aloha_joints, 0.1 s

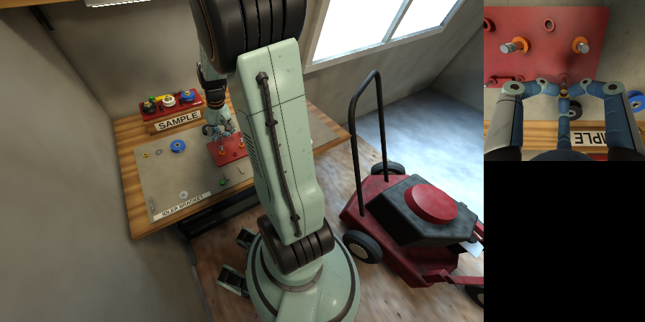R joints 41 13 112 9 47 -71, 313 -278 54, 0 0 -100, 91 41 0, 12, tips 0 -15 130, 12 7 130, -12 6 130. Torso joints 193. Base. Camera 10 144 574, 27 -54 -80, -90 -44 0
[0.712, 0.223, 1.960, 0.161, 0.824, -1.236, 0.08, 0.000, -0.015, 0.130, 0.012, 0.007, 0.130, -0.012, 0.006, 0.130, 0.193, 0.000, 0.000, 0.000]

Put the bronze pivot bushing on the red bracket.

[0.711, 0.227, 1.963, 0.162, 0.818, -1.236, 0.00, 0.000, -0.012, 0.129, 0.007, 0.004, 0.126, -0.008, 0.004, 0.128, 0.193, 0.000, 0.000, 0.000]
